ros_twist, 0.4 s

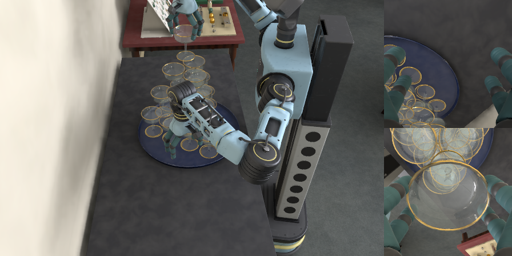R 403 -7 467, 0 -1 -100, 93 -37 0, 70, tips 19 -43 131, 19 44 131, -19 43 131, -19 -44 131. L 359 320 221, 0 0 -100, 74 68 0, 91, tips 19 53 131, 19 -54 131, -19 -52 132, -19 53 131. Base. Camera 197 1126 1080, 12 -72 -69, -99 -15 -1

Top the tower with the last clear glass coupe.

right_twist: {linear: {x: -0.013, y: 0.028, z: 0.000}, angular: {x: 0.00, y: 0.00, z: 0.00}}
right_gripper: {position: 0.055}
right_thumb: {thumb_x: 0.000, thumb_y: 0.000, thumb_z: 0.000}
right_index: {index_x: 0.000, index_y: 0.000, index_z: 0.000}
right_middle: {middle_x: 0.000, middle_y: 0.000, middle_z: 0.000}
right_ring: {ring_x: 0.000, ring_y: 0.000, ring_z: 0.000}
left_twist: {linear: {x: 0.000, y: 0.000, z: 0.000}, angular: {x: 0.00, y: 0.00, z: 0.00}}
left_gripper: {position: 0.091}
left_thumb: {thumb_x: 0.000, thumb_y: 0.000, thumb_z: 0.000}
left_index: {index_x: 0.000, index_y: 0.000, index_z: 0.000}
left_middle: {middle_x: 0.000, middle_y: 0.000, middle_z: 0.000}
left_ring: {ring_x: 0.000, ring_y: 0.000, ring_z: 0.000}
cmd_vel: {linear: {x: 0.000, y: 0.000}, angular: {z: 0.000}}
